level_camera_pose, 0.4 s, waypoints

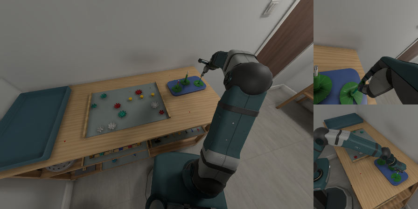R 354 504 673, -17 98 10, 52 0 85, 1, tips 15 36 124, 16 58 126, 7 45 62. Camera 615, 0 80 61, 100 0 0
R589626418483598510552500585001t500500500i500500500m500500500

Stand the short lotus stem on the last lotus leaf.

R589628418483598510552500586000t501513496i502487496
